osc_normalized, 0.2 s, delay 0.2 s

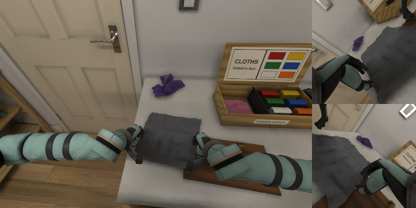R 413 -112 61, 8 8 -99, 100 4 9, 30, tips 12 18 104, 18 61 105, 3 60 105. L 432 107 56, 9 -7 -99, -98 19 -10, 30, tips 13 -18 105, 18 -61 105, 4 -61 105. Base. Head 5 38. Camera 158 7 564, 68 7 -73, 9 -100 -1

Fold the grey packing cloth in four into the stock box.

[0.115, -0.024, -0.021, -0.032, 0.058, -0.079, 0.25, 0.000, 0.000, 0.000, 0.000, 0.000, 0.000, 0.000, 0.000, 0.000, 0.143, -0.036, -0.014, 0.041, 0.053, -0.001, 0.25, 0.000, 0.000, 0.000, 0.000, 0.000, 0.000, 0.000, 0.000, 0.000, 0.000, 0.000, 0.000, 0.000, 0.000]
